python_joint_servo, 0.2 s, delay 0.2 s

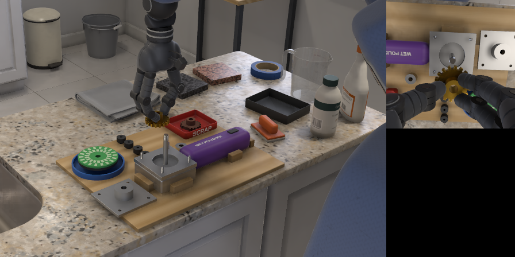R joints 134 17 -115 104 -70 37 87, 696 15 1101, 0 0 -100, 3 100 0, 13, tips 0 -18 176, 15 19 178, -15 16 177. Torso joints 565. Base. Camera -369 880 1784, 65 -60 -47, -66 -75 4
arm.servo_j([2.332, 0.292, -2.002, 1.814, -1.213, 0.654, 1.513])
arm.gripper.move(0.013)
arm.move_thumb(0.000, -0.018, 0.176)
arm.move_index(0.015, 0.019, 0.178)
arm.move_middle(-0.015, 0.016, 0.177)
torso.move(0.565)
base.move(0.000, 0.000, 0.000)

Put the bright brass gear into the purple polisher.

arm.servo_j([2.321, 0.322, -1.969, 1.894, -1.205, 0.630, 1.568])
arm.gripper.move(0.000)
arm.move_thumb(0.000, -0.004, 0.170)
arm.move_index(0.015, 0.006, 0.173)
arm.move_middle(-0.015, 0.008, 0.174)
